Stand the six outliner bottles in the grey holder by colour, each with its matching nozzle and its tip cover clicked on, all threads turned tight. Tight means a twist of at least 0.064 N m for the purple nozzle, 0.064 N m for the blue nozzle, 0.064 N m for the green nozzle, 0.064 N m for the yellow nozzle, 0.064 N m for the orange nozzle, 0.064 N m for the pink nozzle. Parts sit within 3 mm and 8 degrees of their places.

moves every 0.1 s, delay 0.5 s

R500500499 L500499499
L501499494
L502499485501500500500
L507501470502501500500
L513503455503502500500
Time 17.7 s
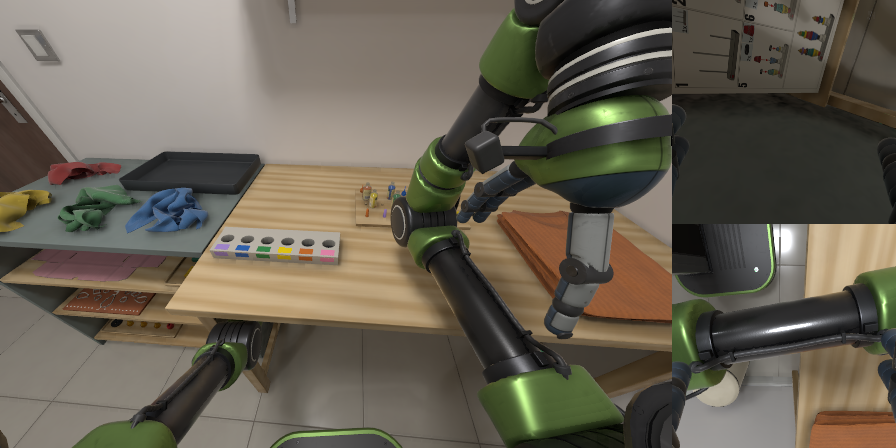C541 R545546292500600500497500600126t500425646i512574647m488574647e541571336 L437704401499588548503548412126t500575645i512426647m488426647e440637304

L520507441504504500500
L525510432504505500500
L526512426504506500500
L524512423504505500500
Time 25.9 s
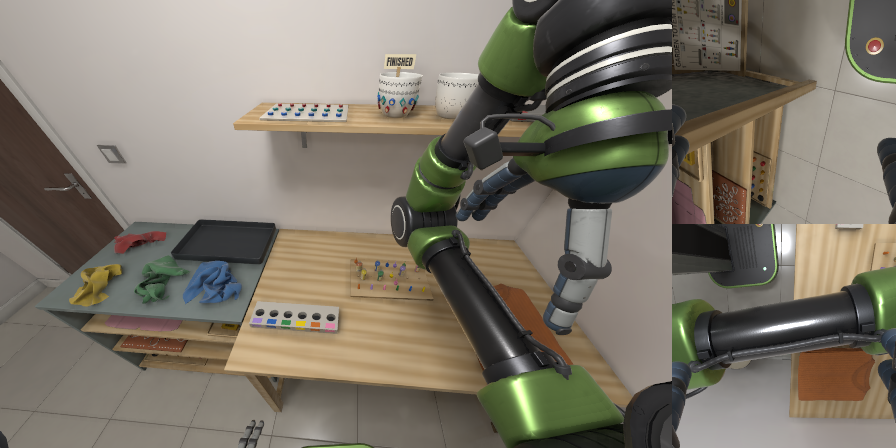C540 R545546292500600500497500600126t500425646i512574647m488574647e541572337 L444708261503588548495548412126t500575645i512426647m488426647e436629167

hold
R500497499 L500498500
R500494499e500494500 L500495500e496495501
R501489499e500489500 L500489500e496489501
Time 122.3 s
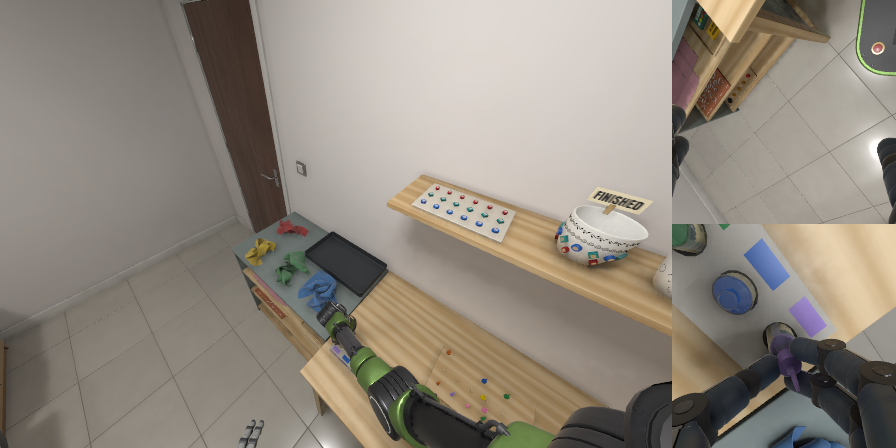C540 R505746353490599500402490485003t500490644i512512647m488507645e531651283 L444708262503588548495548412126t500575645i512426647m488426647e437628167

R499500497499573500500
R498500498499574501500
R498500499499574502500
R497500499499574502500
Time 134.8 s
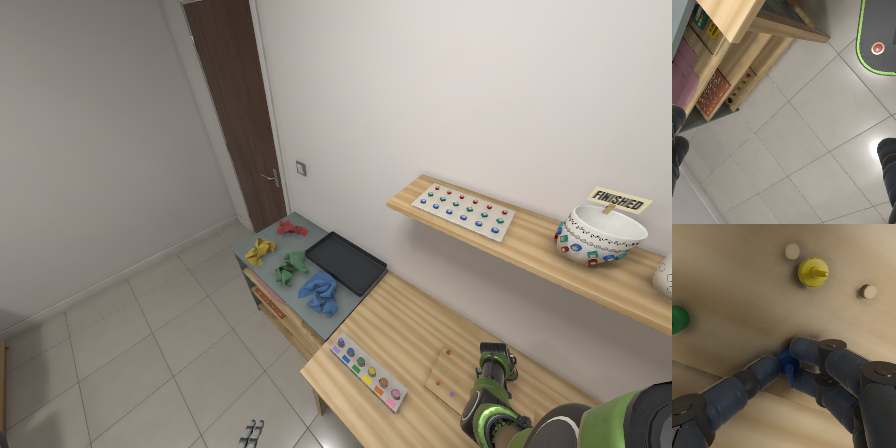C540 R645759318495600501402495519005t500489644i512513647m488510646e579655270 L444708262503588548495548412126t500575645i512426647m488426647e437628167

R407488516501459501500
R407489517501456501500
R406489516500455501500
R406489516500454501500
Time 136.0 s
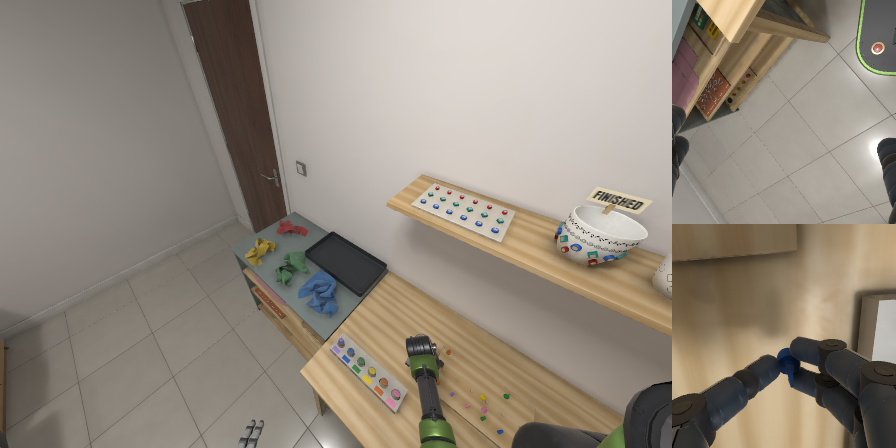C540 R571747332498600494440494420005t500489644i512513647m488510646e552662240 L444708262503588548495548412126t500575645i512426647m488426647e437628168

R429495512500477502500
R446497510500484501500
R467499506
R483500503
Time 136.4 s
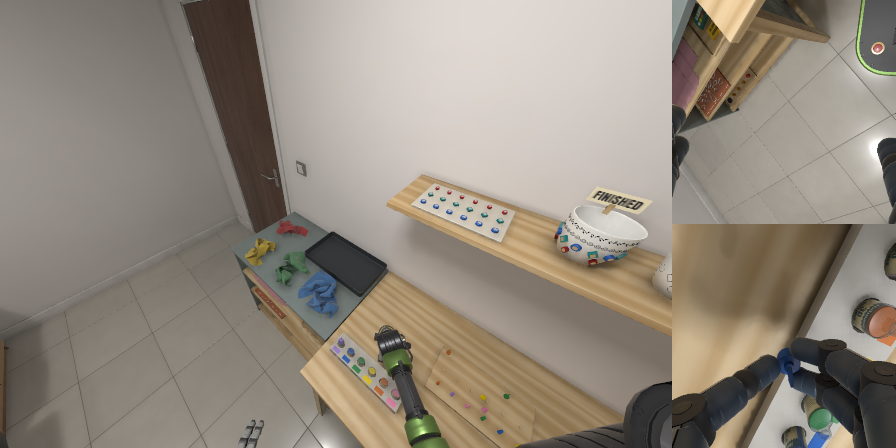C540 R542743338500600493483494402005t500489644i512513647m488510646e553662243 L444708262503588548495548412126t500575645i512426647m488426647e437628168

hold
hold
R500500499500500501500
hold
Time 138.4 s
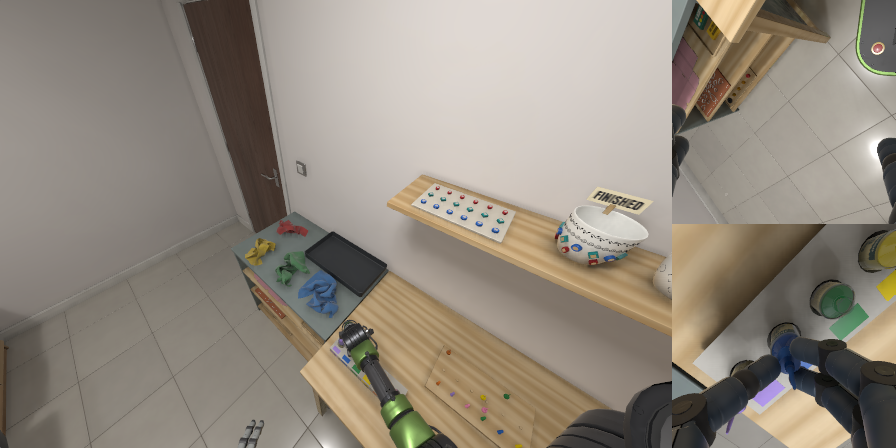C540 R514744344504600496515496401005t500489644i512513647m488510647e548662253 L444708262503588548495548412126t500575645i512426647m488426647e437628167

hold
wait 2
R500501500t500508497i500492497m500494497
R500502500500502500500i500491497m500493497
R501502500500516500500t500508497
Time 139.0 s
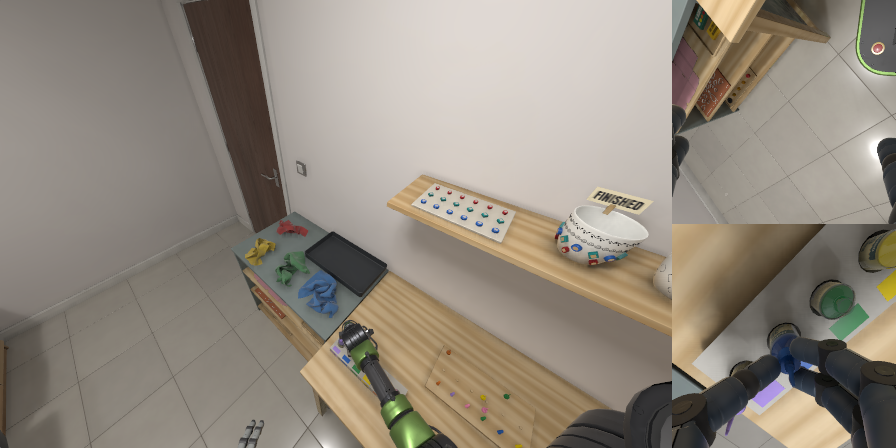C540 R514744344504600496515496401005t500489644i512513647m488510647e548662253 L444708262503588548495548412126t500575645i512426647m488426647e437628167

R501503499500532500500
R502502499500550500500
R502502499500563500500
R503502500500571500500
R503502500500574499500
R504502500500575499500
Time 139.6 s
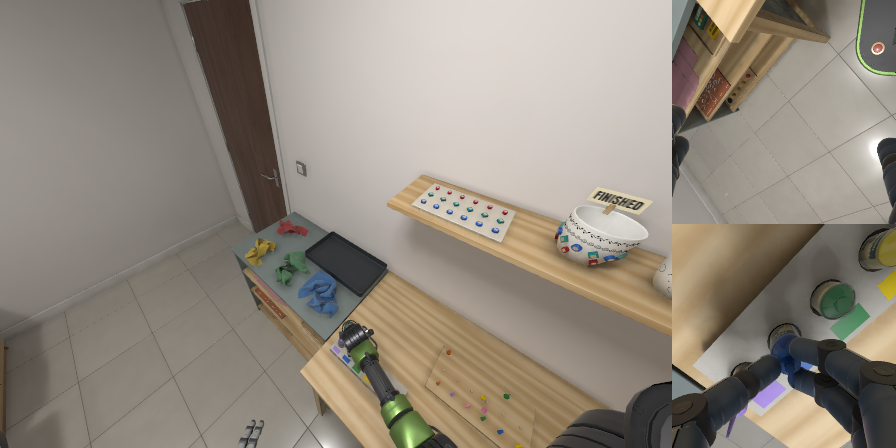C540 R514745344504600496511496401004t500489644i512512646m488509646e548662254 L444708262503588548495548412126t500575645i512426647m488426647e437628168

R504501499500575498500
R503501498499575498500
R502501497499575498500
R502501496499575499500
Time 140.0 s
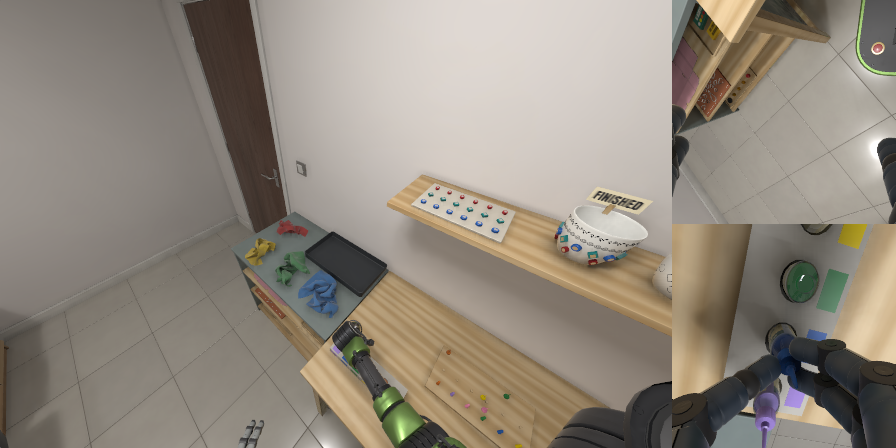C540 R515745343500600494454494411004t500490644i512512646m488509646e545661259 L444708262503588548495548412126t500575645i512426647m488426647e437628168

R502501496499575499500
R502501496498575500500
R501501496498575500500
R500501496498575500500
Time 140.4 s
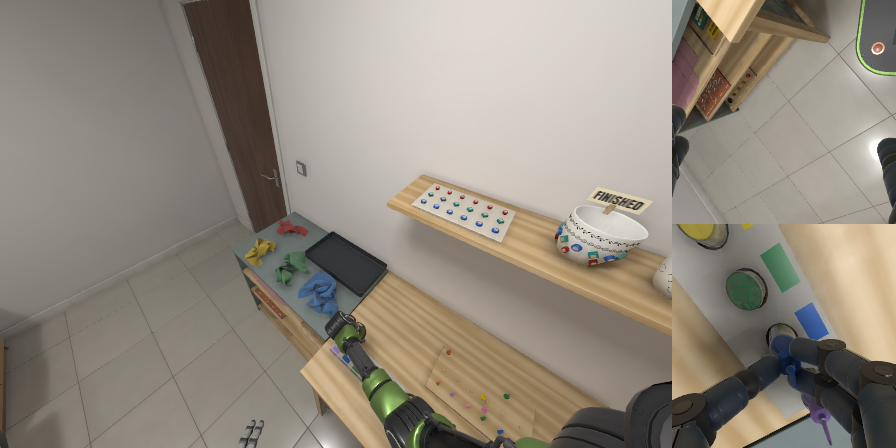C540 R515745343495600496404494473004t500490644i512512646m488509646e539658270 L444708262503588548495548412126t500575645i512426647m488426647e437628168

R500501496498575500500
R499501497498575500500
R499501497498575501500
R498501498499575501500
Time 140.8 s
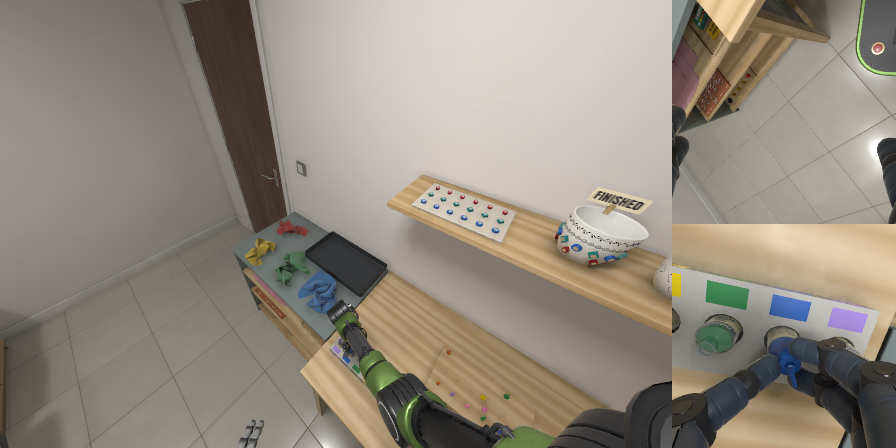C540 R515745343494600501414494551004t500490644i512512646m488509646e537654279 L444708262503588548495548412126t500575645i512426647m488426647e437628167

R499501498499576501500
R498501498499576502500
R498501498499576502500
R498501499500575502500
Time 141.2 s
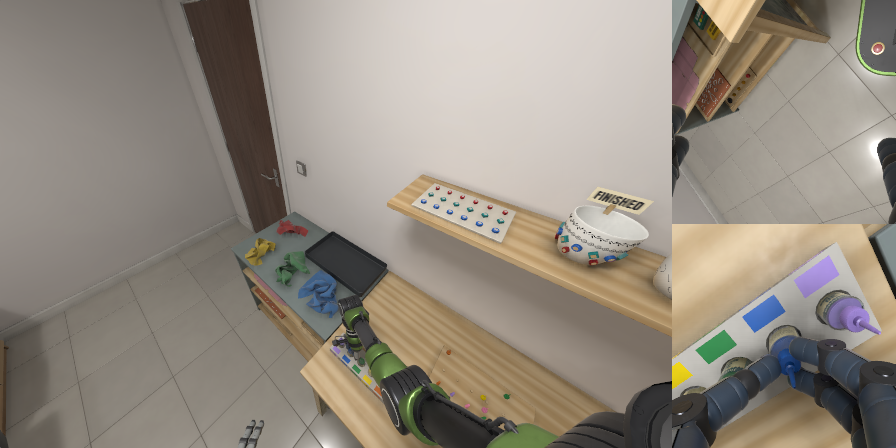C540 R515745342496600505478494597004t500490644i512512646m488509646e539653282 L444708262503588548495548412126t500575645i512426647m488426647e437628167

R498501500500575502500
R499501500500575502500
R499501500500576501500
R499501500501575501500
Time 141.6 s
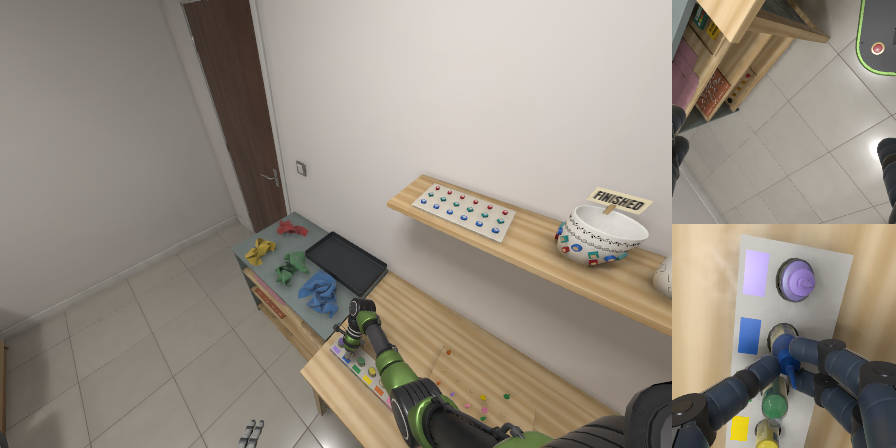C540 R515745342501600506564494577004t500490644i512512646m488509646e545657273 L444708262503588548495548412126t500575645i512426647m488426647e437628167

R499501501501573501500
R500501501502567502500
R499501501502559502500
R499501501502541502500
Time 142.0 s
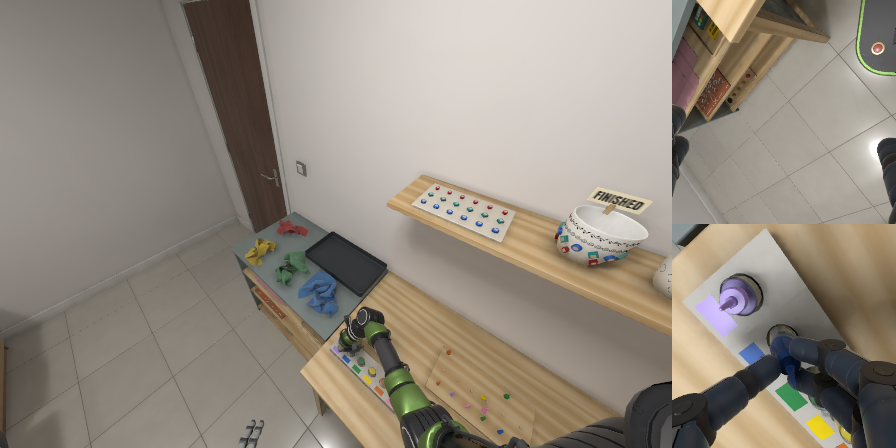C540 R514745343505600504598494517004t500490644i512512646m488509646e548660265 L444708262503588548495548412126t500575645i512426647m488426647e437628168

R499501501502524501500
hold
hold
hold
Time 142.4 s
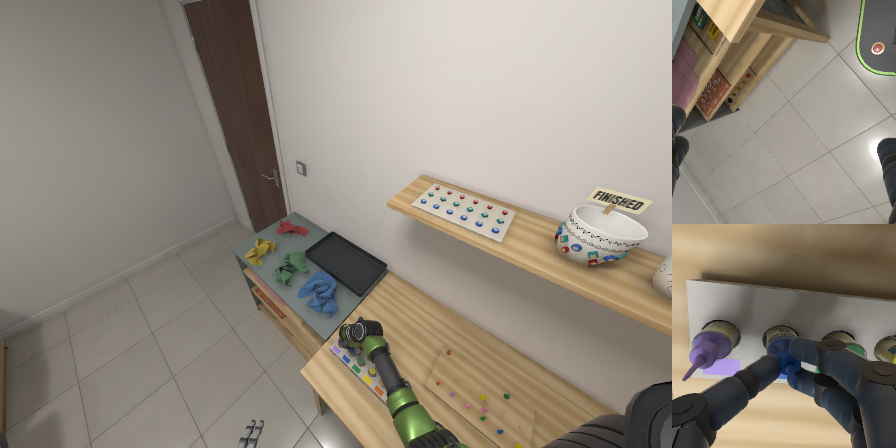C540 R514745343507600499581494441004t500490644i512512646m488509646e549662255 L444708262503588548495548412126t500575645i512426647m488426647e437628168

Ri500491496m500495498
Rt500507497i500493497m500496498
Rt500503499i500497499m500499499
Rt500499500i500501500m500501500
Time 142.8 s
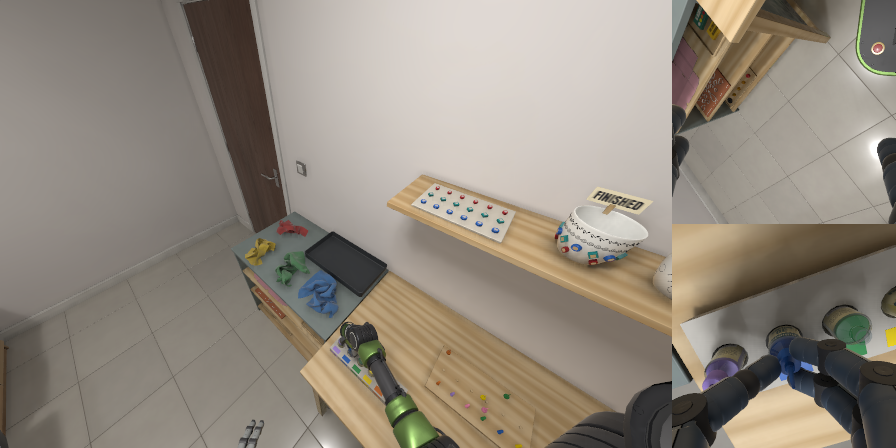C540 R514745344505600498555496416004t500489644i512512646m488509646e549662253 L444708262503588548495548412126t500575645i512426647m488426647e437628168

R501500499t500498500i500502500m500502500
R501499499499498500500t500497500i500503500m500503500
R500499498497485500500t500496500i500504500m500504500
R499499498494469499500t500494500i500505500m500508500
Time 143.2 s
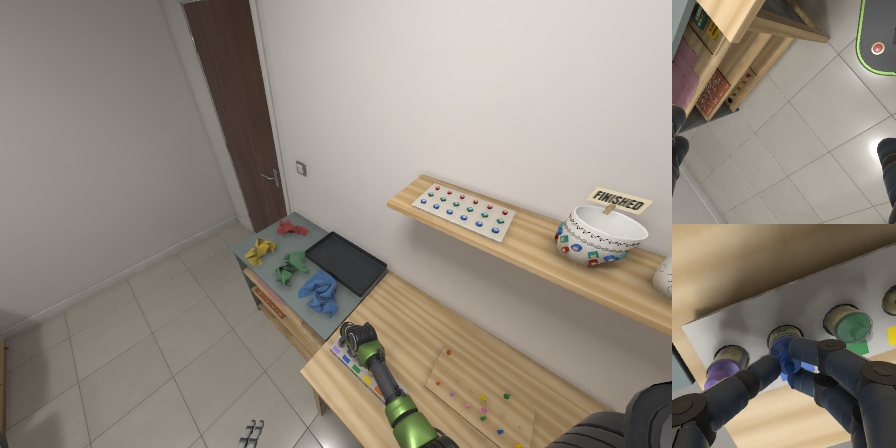C540 R514745344505600499554496416005t500489644i512513646m488510646e549662253 L444708262503588548495548412126t500575645i512426647m488426647e437628168

R499499498495451499500t500495501i500503500m500506500
R499499498497438499500i500501500
R499499498498431500500
R499499499500427501500
R500499498500426501500
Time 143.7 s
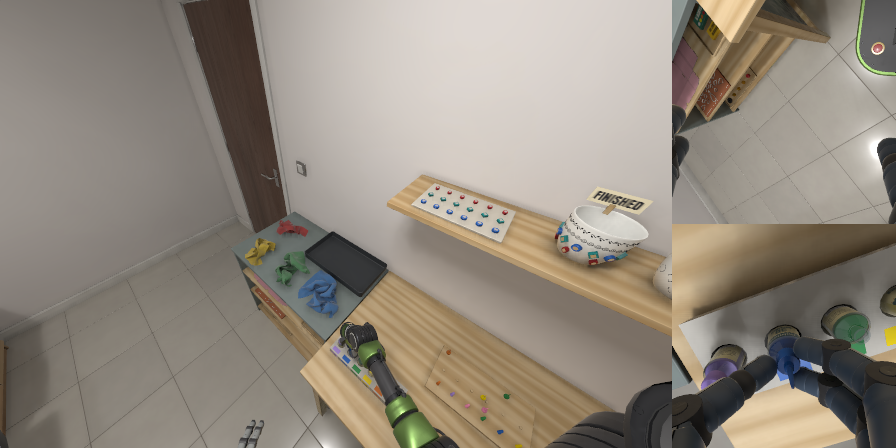C540 R514745343505600498557495418011t500486644i512516647m488512646e549662253 L444708262503588548495548412126t500575645i512426647m488426647e437628168

R501499498499425501500
R501499499499425501500
R502499499499425501500
R502499499499426500500
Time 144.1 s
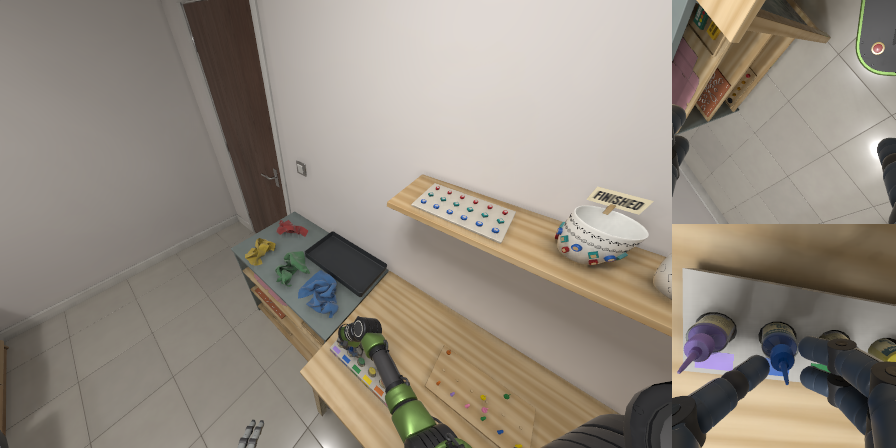C540 R514745342510599497593490464020t500481645i512518647m488518646e548661259 L444708262503588548495548412126t500575645i512426647m488426647e437628167

R503499499499426500500
R503499499499426499500
R503499499499425499500
R503499500499425499500
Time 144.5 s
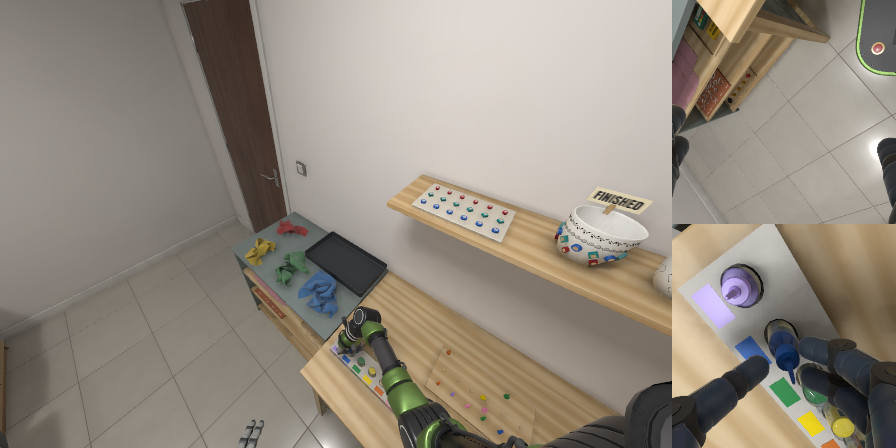C540 R514745342508600506585490551020t500481645i512518647m488518646e545658271 L444708262503588548495548412126t500575645i512426647m488426647e437628167

R502499500499426499500
R502499501499426499500
R501499501499426499500
R501499501500425499500
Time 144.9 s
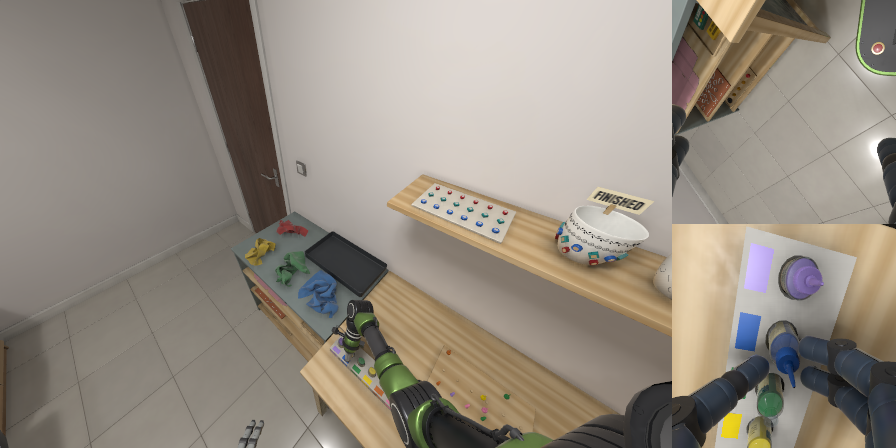C540 R515745342501599510521490597020t500481645i512518647m488518646e542655278 L444708262503588548495548412126t500575645i512426647m488426647e437628167

R501499501500425499500
R500499501500425499500
R500499501501426499500
R500500501501426499500
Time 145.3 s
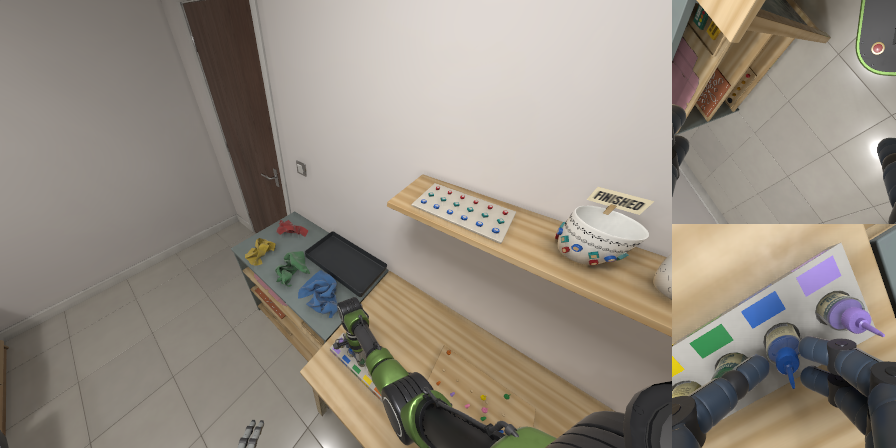C540 R516745342495599509453490587020t500481645i512518647m488518646e539654279 L444708262503588548495548412126t500575645i512426647m488426647e437628167

R500500501501426499500
R499499501501425499500
R498499500501425499500
R498499500501425500500
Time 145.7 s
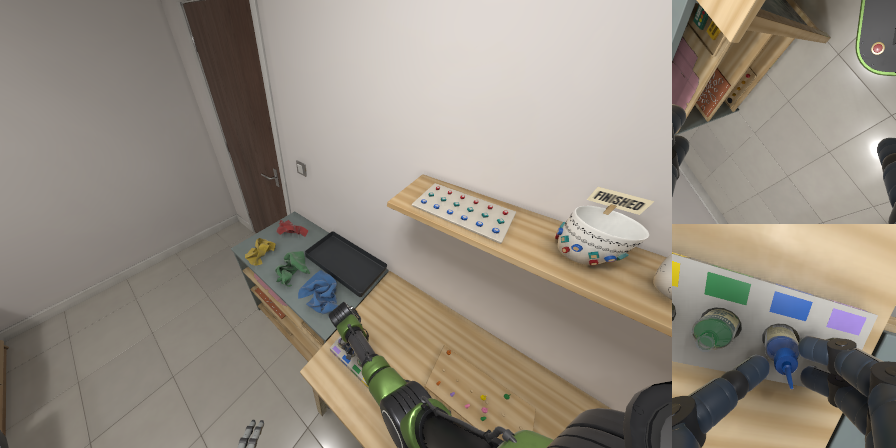C540 R516745343490600501402490515020t500481645i512518647m488518646e539657272 L444708262503588548495548412126t500575645i512426647m488426647e437628167

R498500499502427500500
R498500500502432501500
R499499500502441501500
R499499501502459501500
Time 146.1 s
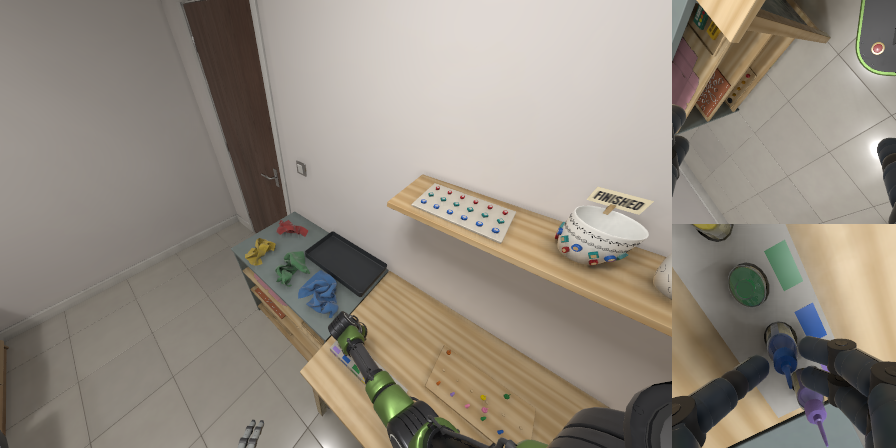C540 R515745344492600494415490448020t500481645i512518647m488518646e542659265 L444708262503588548495548412126t500575645i512426647m488426647e437628167

R500499501502477501500
R500499501501490501500
hold
hold
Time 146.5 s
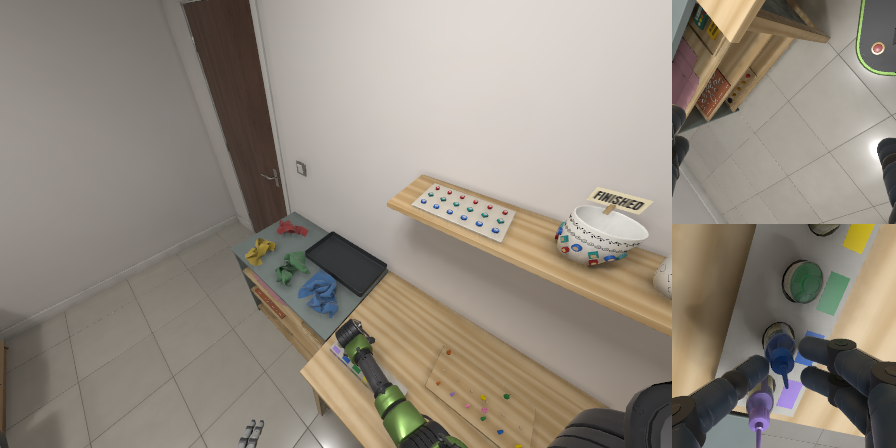C540 R514745343499600490488490401020t500481645i512518647m488518646e547661257 L444708262503588548495548412126t500575645i512426647m488426647e437628168

hold
R500501499t500503500i500497500m500498500
Rt500504500i500495500m500496500
R500502499t500504500
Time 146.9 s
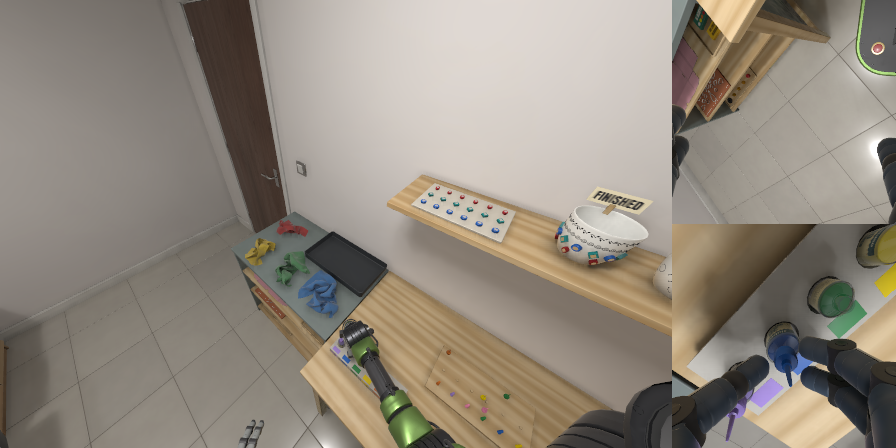C540 R514745344501600492515492401020t500481645i512518647m488518646e548662255 L444708262503588548495548412126t500575645i512426647m488426647e437628167

Rt500504500i500495500m500496500
Rt500504500i500495500m500496500
R501501500500502500500t500499500i500499500m500496500
R501502500500515500500t500499500m500496501
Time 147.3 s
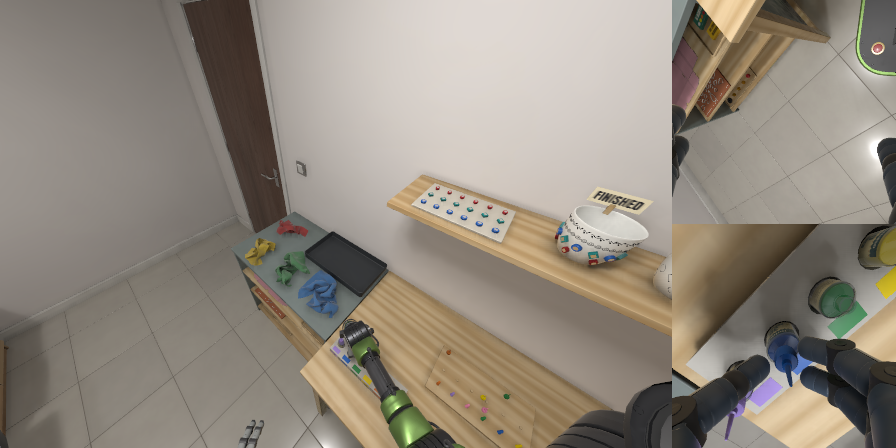C540 R514745344501600492516491402018t500482645i512517647m488518646e548662255 L444708262503588548495548412126t500575645i512426647m488426647e437628167

R501502500500532500500m500496501
R502501500500550500500m500495500
R502500500500562500500m500494500
R503499501500569499500t500504499i500497499m500497499
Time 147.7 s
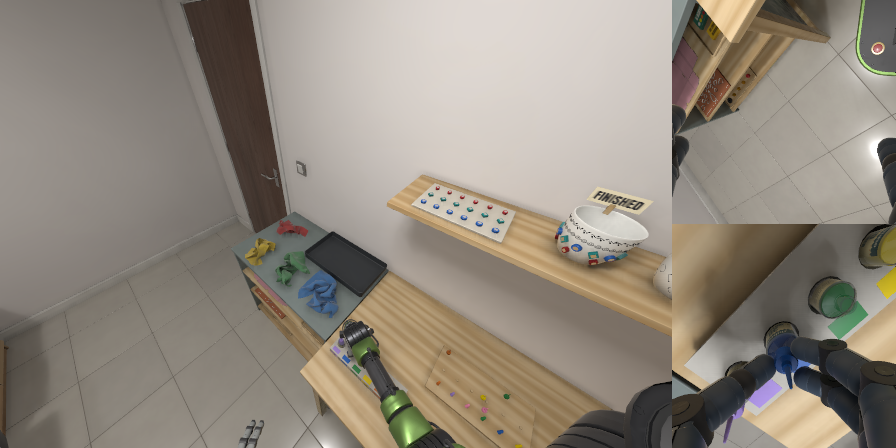C540 R514746343501600492516491402010t500486646i512513647m488513646e548662255 L444708262503588548495548412126t500575645i512426647m488426647e437628167

R503499501501572499500t500510496i500492497m500494497
R503499501501573499500t500516493i500488495m500491494
R503500500501574499500i500487495m500491495
R503499499500574499500t500514494i500486495
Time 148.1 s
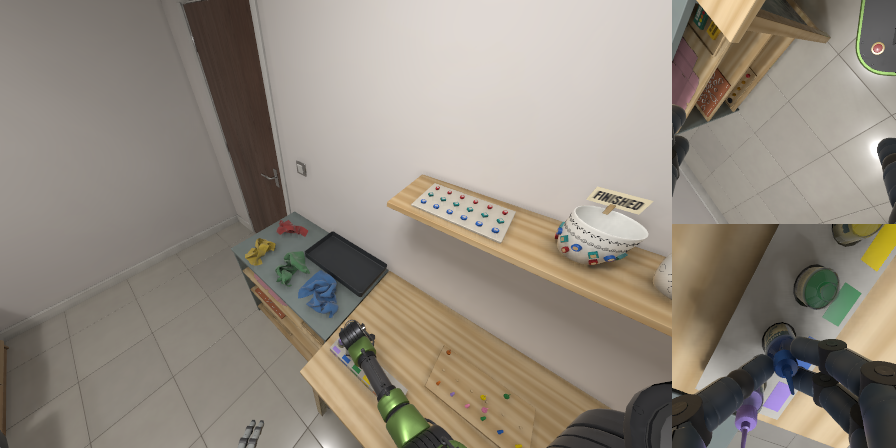C540 R514746343498600491481490402009t500485646i512513647m488508647e547661257 L444708262503588548495548412126t500575645i512426647m488426647e437628167

R502499498500574499500i500485494m500496499
R502499497499573499500t500512495
R501499497499573500500i500484493m500498500
R501499497499573500500
